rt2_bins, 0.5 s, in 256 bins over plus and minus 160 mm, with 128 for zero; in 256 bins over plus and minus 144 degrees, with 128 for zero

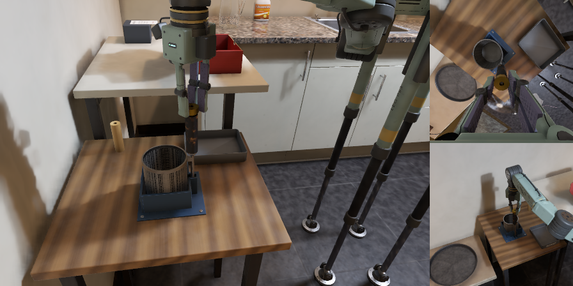R 694 428 238, 0 0 -100, -56 -83 0, 27. Base. Camera 627 925 479, 3 -83 -55, -100 -6 3

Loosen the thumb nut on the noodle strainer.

0 128 128 128 128 128 158 165 128 128 128
